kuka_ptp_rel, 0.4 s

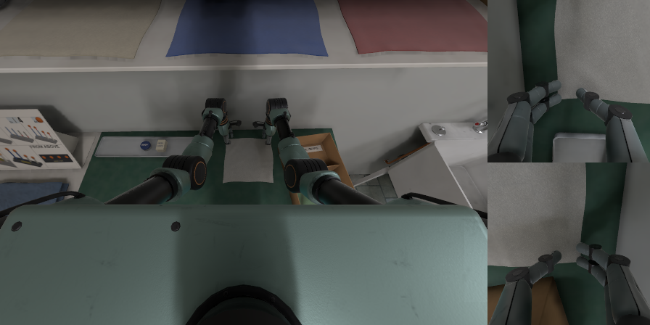R joints 33 -11 51 -7 -84 7, 576 -119 36, 0 4 -100, 100 0 0, 22, tips 0 -20 145, 12 19 147, -12 19 146. L joints 35 -13 47 -3 -81 8, 578 77 36, 0 -14 -99, -100 -1 0, 21, tips 0 20 145, 12 -19 147, -12 -19 147. Torso joints 851. Base. Head 0 66. Camera 114 0 770, 41 0 -91, 0 -100 0

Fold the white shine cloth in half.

R: PTP_REL {A1 0.47, A2 -0.66, A3 -1.36, A4 -2.37, A5 1.06, A6 0.58}
R: GRIP(21.9)
L: PTP_REL {A1 1.70, A2 -0.87, A3 -3.41, A4 -3.22, A5 1.05, A6 1.53}
